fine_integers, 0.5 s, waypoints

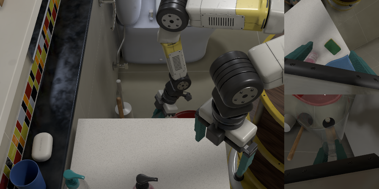R 383 -513 487, 39 -15 -91, 37 93 0, 22. L 600 -51 1111, 0 0 -100, 0 100 0, 110. Camera 976 162 1892, -37 -47 -80, -73 68 -6
38318,-51297,48739,5171,26593,-1088,2171,60021,-5083,111071,7,-31402,-25,11000

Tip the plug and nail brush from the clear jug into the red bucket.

36135,-49619,47005,4108,24498,-1409,0,60026,-5086,111069,7,-31413,-8,11000
